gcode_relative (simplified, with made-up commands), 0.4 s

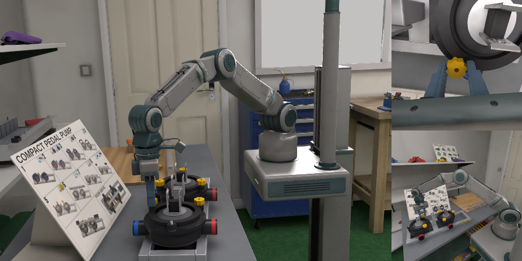R 531 447 976, 0 1 -100, -8 100 1, 28. Base. Camera 466 1494 1399, -6 -97 -22, -100 7 -4

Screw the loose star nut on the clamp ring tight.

G91 G1 X-0.7 Y0.2 Z-0.7 A-0.1 B-0.1 C-17.1 S0.4
